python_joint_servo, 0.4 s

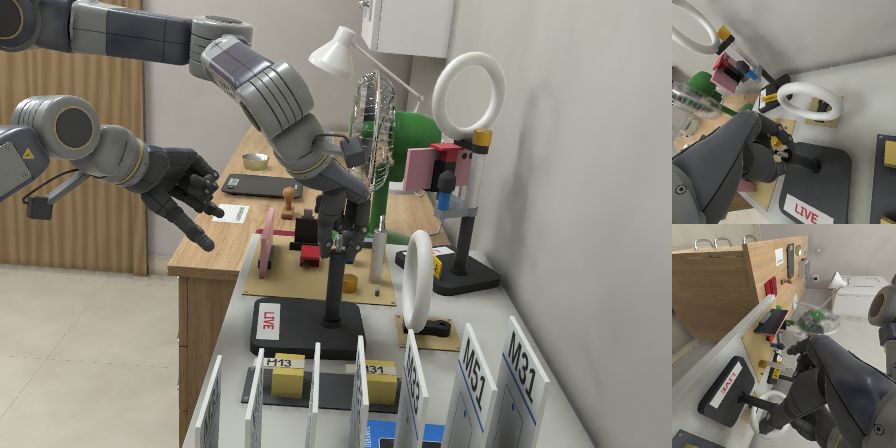R joints 34 47 -82 114 41 -54 -52, 449 61 149, 74 19 -64, -25 97 0, 72, tips 15 -12 123, 15 106 124, 6 44 74, -10 40 66, -21 39 60. L joints 7 85 -92 60 52 -99 108, 614 101 126, -1 1 -100, -56 -83 0, 0, tips 3 -36 124, 28 -57 126, 7 -45 69, -10 -42 62, -21 -41 56. Torso joints 580. Camera 734 -658 453, -15 92 -35, 98 20 9
right.servo_j([0.591, 0.823, -1.430, 1.994, 0.707, -0.938, -0.899])
right.gripper.move(0.072)
right.move_thumb(0.015, -0.012, 0.123)
right.move_index(0.015, 0.106, 0.124)
right.move_middle(0.006, 0.044, 0.074)
right.move_ring(-0.010, 0.040, 0.066)
right.move_little(-0.021, 0.039, 0.060)
left.servo_j([0.120, 1.490, -1.603, 1.049, 0.906, -1.728, 1.881])
left.gripper.move(0.000)
left.move_thumb(0.003, -0.036, 0.124)
left.move_index(0.028, -0.057, 0.126)
left.move_middle(0.007, -0.045, 0.069)
left.move_ring(-0.010, -0.042, 0.062)
left.move_little(-0.021, -0.041, 0.056)
torso.move(0.580)

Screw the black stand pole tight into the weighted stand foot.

right.move_index(0.016, 0.106, 0.124)
right.move_middle(0.006, 0.044, 0.075)
left.servo_j([0.120, 1.489, -1.604, 1.048, 0.906, -1.728, 1.880])
left.gripper.move(0.011)
left.move_thumb(0.008, -0.027, 0.124)
left.move_index(0.024, -0.065, 0.126)
left.move_ring(-0.010, -0.042, 0.061)
